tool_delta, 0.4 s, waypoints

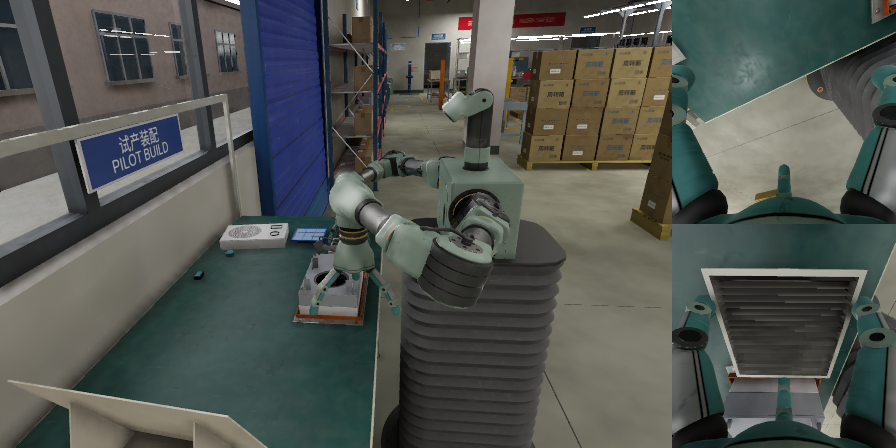R 24 664 1467, 0 100 0, 80 1 -61, 142, tips 0 -85 145, 72 43 146, -60 35 148. L 26 498 801, 1 100 0, 6 0 100, 142, tips 0 99 136, 86 -50 135, -86 -49 136. Base. Camera 1545, -1 36 93, 100 3 0

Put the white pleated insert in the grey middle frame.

R383557378500500500486t500511504i488490505m511494502 L500499500t500500500i500500500m500500500 B500500500
